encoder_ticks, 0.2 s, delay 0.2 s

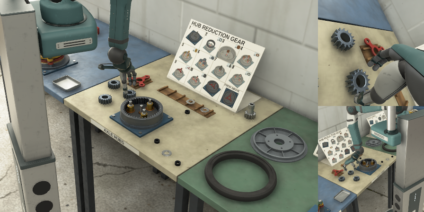R joints -40 86 102 -46 -11, 390 285 51, 8 -9 -99, 66 75 -1, 66, tips 15 6 124, 24 87 125, 7 87 125. Torso joints 969. Base. Camera -263 -1368 1084, 37 76 -54, 91 -42 3
1597,3032,3211,1528,1919,66,15,6,124,24,87,125,7,87,125,969,0,0,2048

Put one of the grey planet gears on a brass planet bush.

1598,3043,3201,1524,1920,66,15,6,124,24,87,125,7,87,125,969,0,0,2048
